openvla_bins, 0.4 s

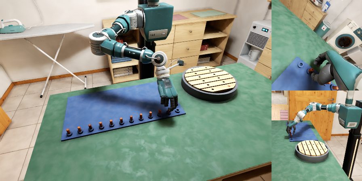R 161 71 754, 4 79 61, 29 57 -77, 27, tips 15 26 124, 24 68 125, 6 68 125, -10 40 66, -21 39 59. Base. Camera 586, -4 -79 -61

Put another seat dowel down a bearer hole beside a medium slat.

130 135 133 128 127 127 49 128 132 128 128 124 128 128 125 128 128 128 128 128 128 128 128 128 128
